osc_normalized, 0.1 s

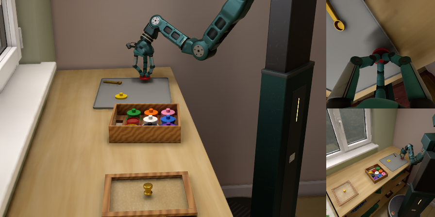R 553 99 46, 0 0 -100, -41 -91 0, 8, tips 0 -10 151, 11 6 151, -13 7 151. Base. Camera -879 1620 710, 61 -70 -37, -76 -65 0

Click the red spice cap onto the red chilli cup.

[-0.039, 0.049, 0.081, 0.001, -0.002, 0.031, 0.89, 0.000, 0.000, 0.000, 0.000, 0.000, 0.000, 0.000, 0.000, 0.000, 0.000, 0.000, 0.000]
